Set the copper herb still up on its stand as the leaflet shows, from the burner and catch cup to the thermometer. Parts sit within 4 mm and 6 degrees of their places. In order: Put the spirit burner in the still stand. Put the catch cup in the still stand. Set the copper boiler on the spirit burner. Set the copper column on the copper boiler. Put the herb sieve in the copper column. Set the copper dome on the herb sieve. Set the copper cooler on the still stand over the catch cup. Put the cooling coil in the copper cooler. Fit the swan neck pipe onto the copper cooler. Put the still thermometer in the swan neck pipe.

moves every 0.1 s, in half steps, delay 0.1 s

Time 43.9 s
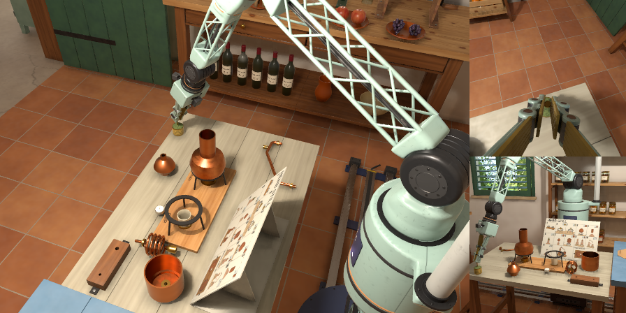C544 R448773588468590531570500571012e520598517

R512440475500498500500
R524426456
R531420438498498498500
R534422431498496498500
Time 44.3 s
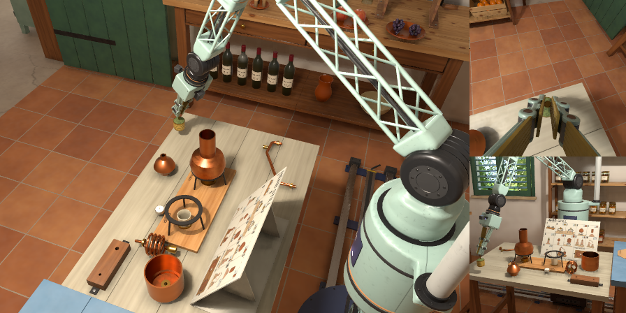C544 R452760581467589532569500572012e524586512

R536424429
R537424425496498498500
R535424423496496496500
R535424425496496496500
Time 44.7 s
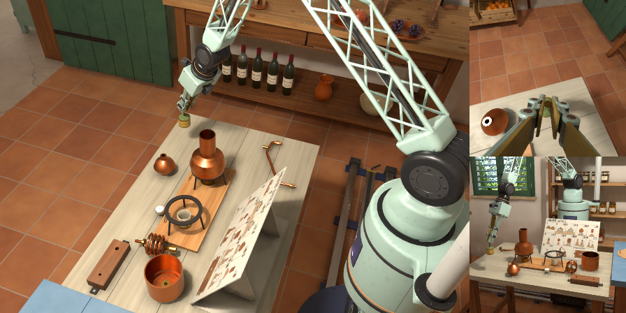C544 R460743566466589531568500574012e531567501

R535424425496496496500
R535424425498496498500
R535424425498496498500
R535426423496494496500
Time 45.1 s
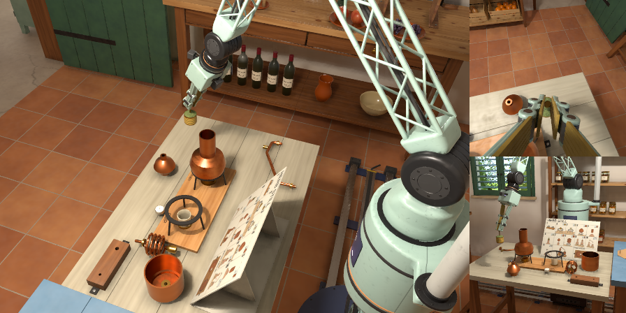C544 R468726550465589530566500576012e540550489

R537424423496494496500
R537424425496496498500
R535426423496496498500
R535428421496494496500
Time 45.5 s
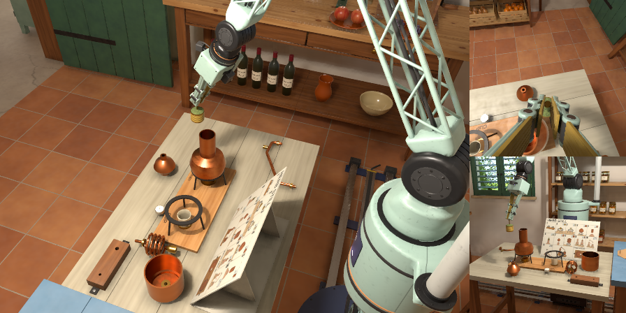C544 R476710534464589529563500578012e552535474

R535438419498494496500
R530472426498494498500
R525514440498494498500
R509544463
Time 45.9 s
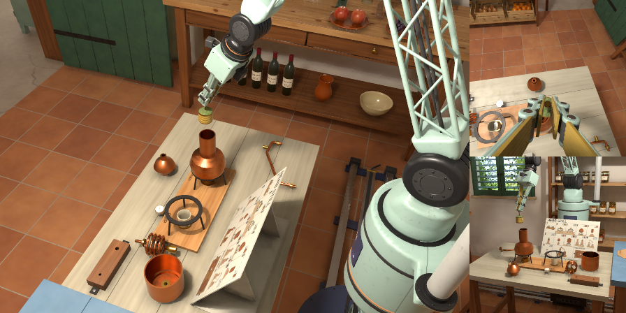C544 R484700519463589527560500580012e563524461

R502550482
R498540496
R498526500
R500512498
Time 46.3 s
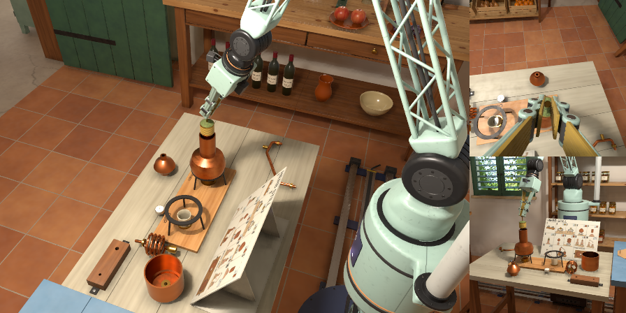C544 R485710516464590526559500581012e558527463

R500504500
hold
hold
hold
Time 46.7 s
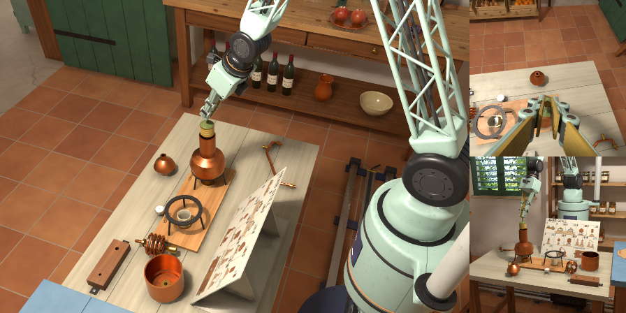C544 R485711516464590526559500581012e556528464

R500504500
R502506500
R500510500
R500510500
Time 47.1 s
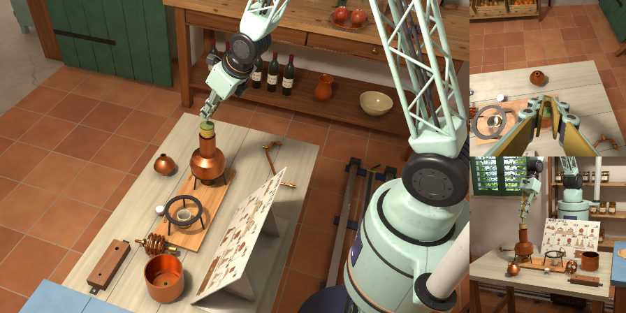C544 R485712516464590526559500581012e556529464

R500510500
R500510500
R500510500
R500512500
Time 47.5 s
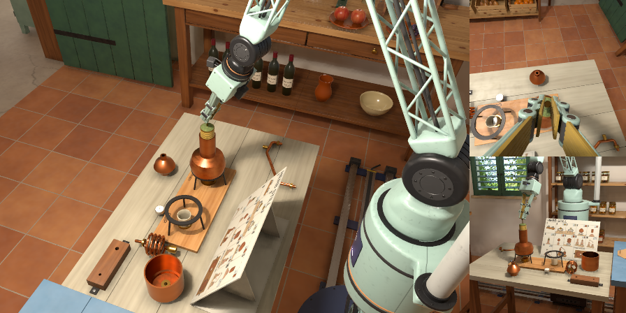C544 R485714516464590526559500581012e554530466

R500510500
R500510500
R500510500
R500512500
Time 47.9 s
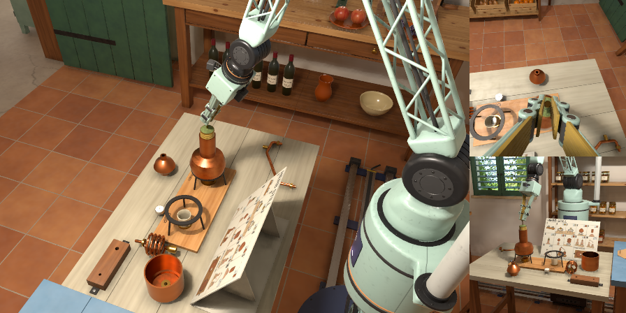C544 R485716516464590526559500581012e553531467

R502512500
R502510500
R500510500
R500510500
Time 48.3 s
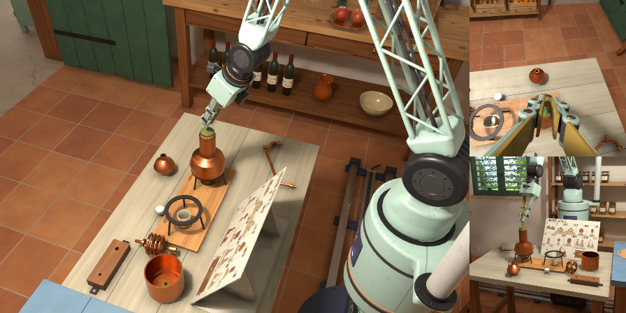C544 R485719516464590526559500581012e551533468

R500512500
R500510500
R500510500
R500512500
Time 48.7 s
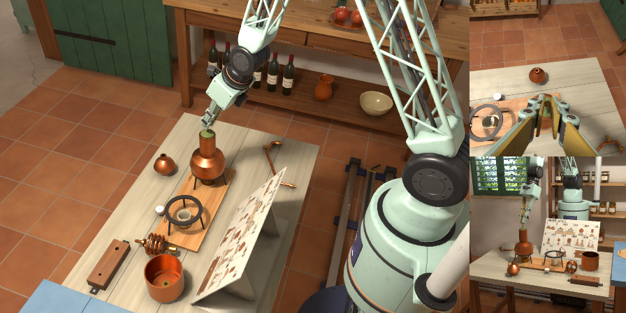C544 R485721516464590526559500581012e549534470

R502512500
R500510500
R500510500
R500510500
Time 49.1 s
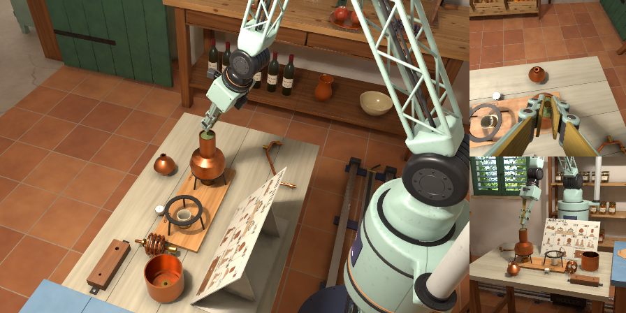C544 R485723516464590526559500581012e547536471

R500510500
R500510498
R500512498
R500512500
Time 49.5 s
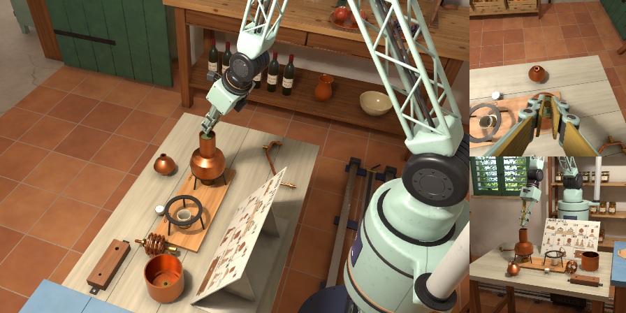C544 R485726516464590526559500581012e545538472

R500510500
R500508500
R500508500
R500506500500500500517
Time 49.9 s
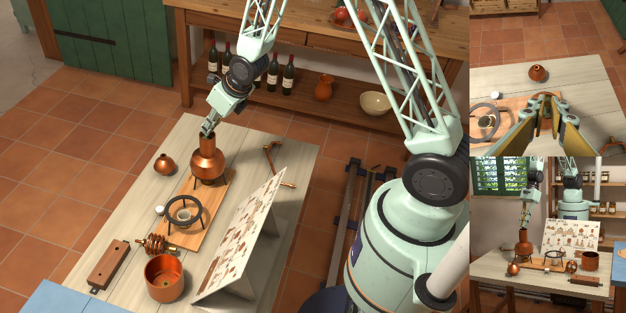C544 R485728516464590526559500581012e544539473

R500504500
hold
hold
hold
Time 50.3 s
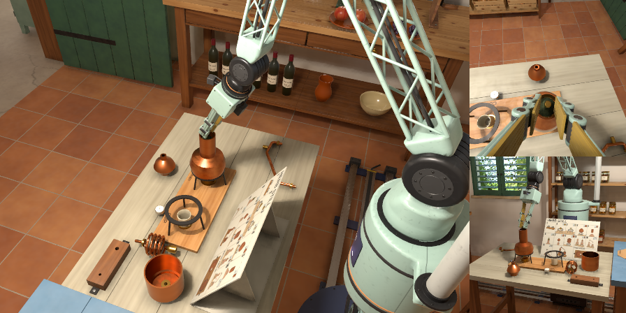C544 R485729516464590526559500581030e543540474

hold
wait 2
R506484497
R513470491500500500507
R513466489
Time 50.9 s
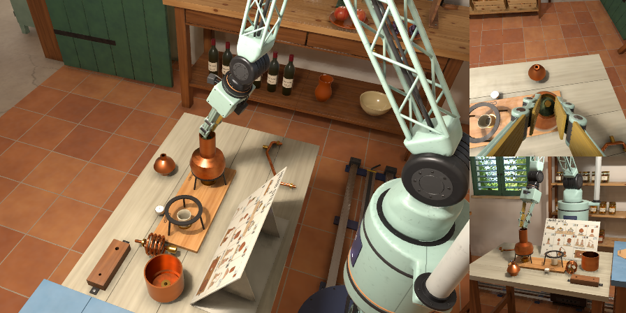C544 R486727516464590526559500581030e544539473

R499474494502502502500
R468476495507504509500
R440476495513506513500
R418496501519504510500
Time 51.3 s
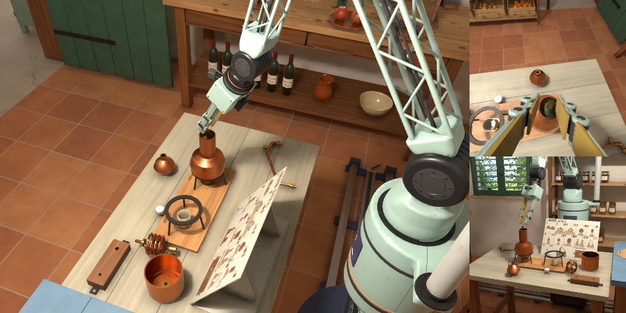C544 R483720514461587530560500580037e547535469

R407524508524502504507
R414554515522500496500
R432576518519500490500
R446590521509502489500
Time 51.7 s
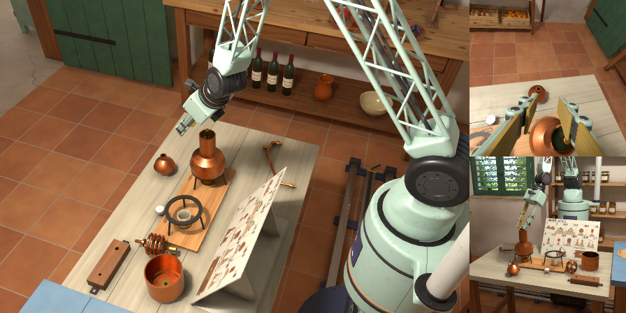C544 R465727516462582542561489578044e532543464

R454596522501506488508
R458600523495512492500
R458598523488520495500
R454590522482530502500
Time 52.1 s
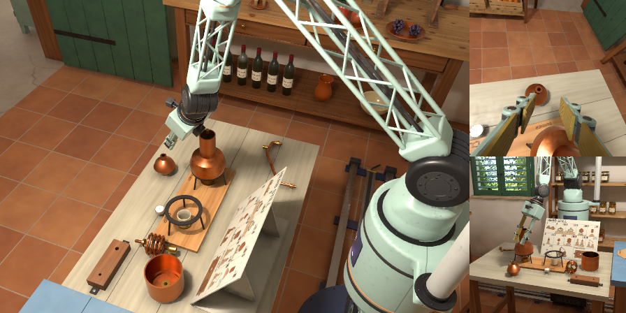C544 R455748521472586543565484574052e514561468

R448580522479534508500
R452560520481532510500
R462538519485526511500
R477520514491514509500
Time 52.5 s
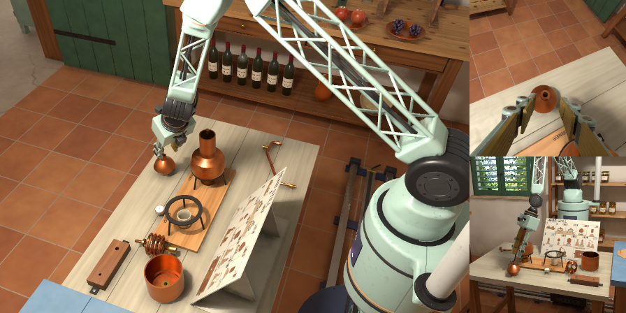C544 R445764525478590537582496558052e504577473

R487516509497504506500
hold
hold
hold
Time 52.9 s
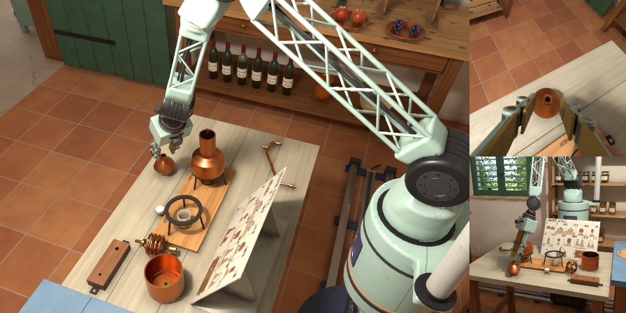C544 R443766526477590536584500554052e502581476

hold
R498508504
R495516508
R493524511
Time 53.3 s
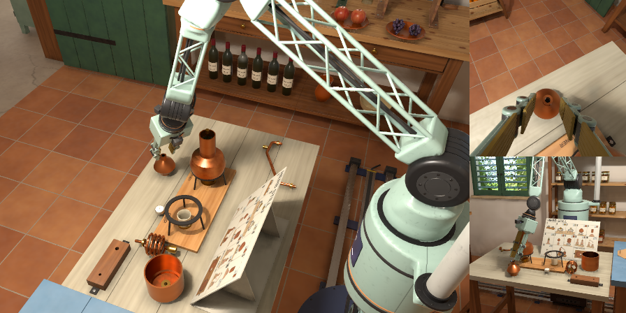C544 R443767527477590536584500555052e502581476

R493526511
R493524509
R493518507
R497508506
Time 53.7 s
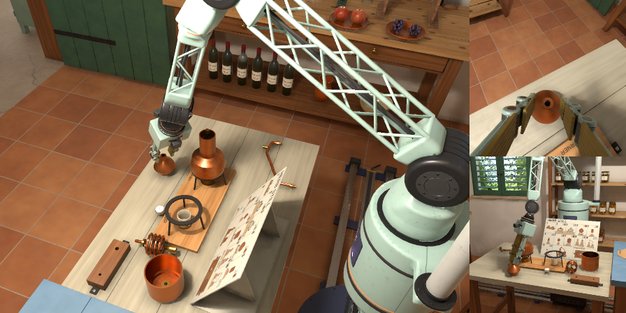C544 R441773529477590536584500555052e500586478

hold
hold
R500500500500500500460
R500500500500502500460
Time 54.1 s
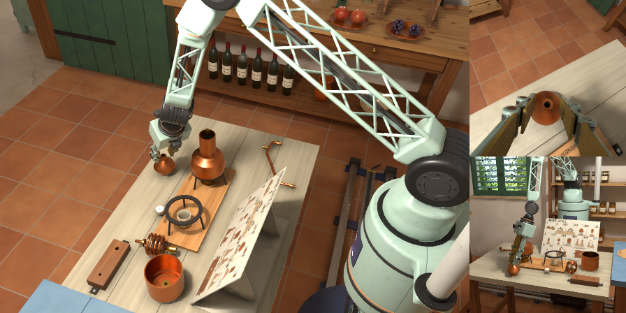C544 R441773529477590536584500555052e499587479

R500500500500502500460
R498500500500500500500
R500500500500498500469
hold
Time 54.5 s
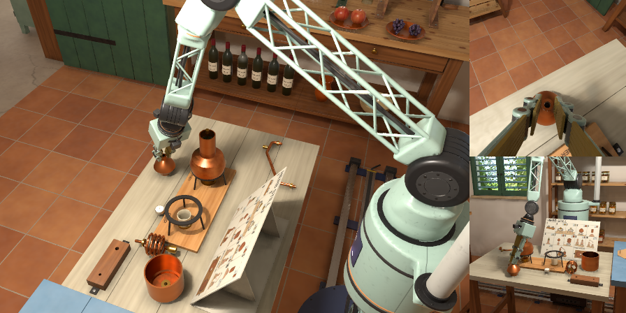C544 R441773529477590536584500554023e499587479

R500500500500500500500
hold
hold
hold
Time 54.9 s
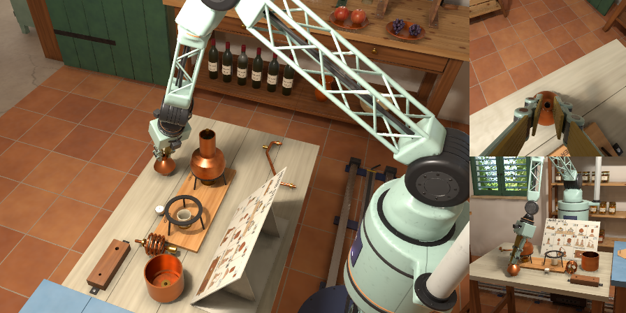C544 R441773529477590536584500554023e499587479

R500492500
R504482498
R516460497506496499500
R528440496512492499500
R537416495518488498500
